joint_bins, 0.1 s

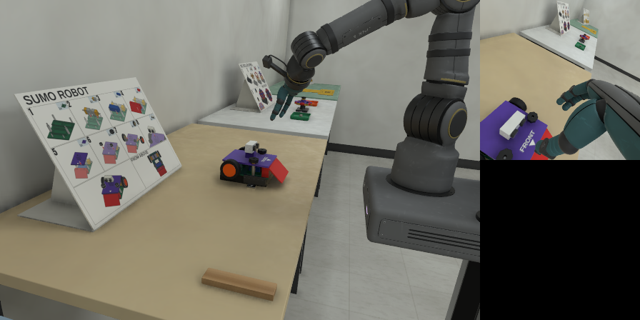R joints -47 -6 -36 126 127 -60 -41, 429 -58 200, 38 -1 -93, -4 -100 -1, 60, tips 13 3 104, 18 76 105, 4 76 105. Torso joints 498. Base. Camera 263 868 378, 26 -91 -32, -96 -29 5

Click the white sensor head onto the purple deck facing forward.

128 127 128 129 127 128 129 189 128 128 128 128 128 128 128 128 128 128 128 128 128
